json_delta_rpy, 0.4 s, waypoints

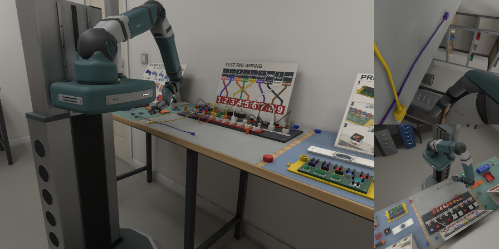R 4 323 58, -49 -65 -57, 80 -60 0, 12, tips 15 28 124, 15 66 125, 6 43 74. Base. Camera 672 -495 297, -48 83 -27, 86 51 3

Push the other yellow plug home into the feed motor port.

{"arm": {"position": {"x": -2.0, "y": 3.0, "z": -42.7}, "grip": 0.14, "thumb": {"thumb_x": 0.0, "thumb_y": -1.0, "thumb_z": 0.0}, "index": {"index_x": 0.0, "index_y": 1.0, "index_z": 0.0}, "middle": {"middle_x": -0.4, "middle_y": 0.4, "middle_z": -0.4}}}
